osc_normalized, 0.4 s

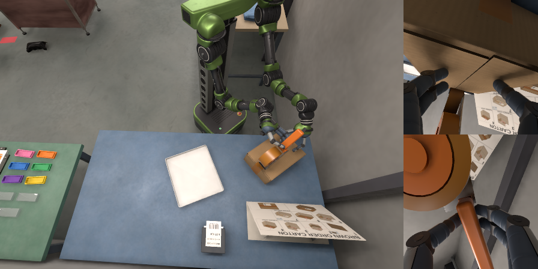R 688 -281 1088, 99 -15 -5, 12 94 -33, 17, tips 0 -18 144, 12 13 146, -12 18 146. L 700 -161 914, 5 -72 -70, 98 16 -9, 68, tips 0 43 146, 12 -42 147, -12 -42 147. Base. Camera 698 -776 1910, -34 25 -91, 64 77 -3

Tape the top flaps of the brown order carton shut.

[0.020, 0.177, -0.010, 0.007, -0.003, 0.004, 0.98, 0.000, 0.000, 0.000, 0.000, 0.008, 0.006, 0.000, 0.000, 0.000, 0.000, 0.000, 0.000, 0.000, 0.000, 0.000, -0.19, 0.000, -0.006, 0.003, 0.000, 0.000, 0.000, 0.000, 0.000, 0.000, 0.000, 0.000, 0.000]
